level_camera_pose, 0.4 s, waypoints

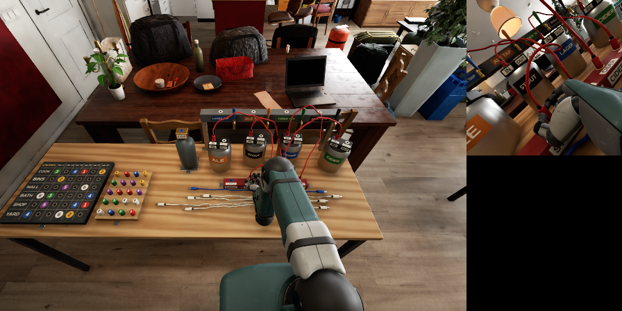R 80 893 624, -67 15 72, 73 1 68, 2, tips 18 35 106, 18 59 107, 6 45 62. Base. Camera 949, 0 76 65, 100 0 0
R520723406433515572573501568002t500500500i500500500m500500500 B500500500

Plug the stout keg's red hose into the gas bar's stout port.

R520721406434526570573501569008t500495501i500504500
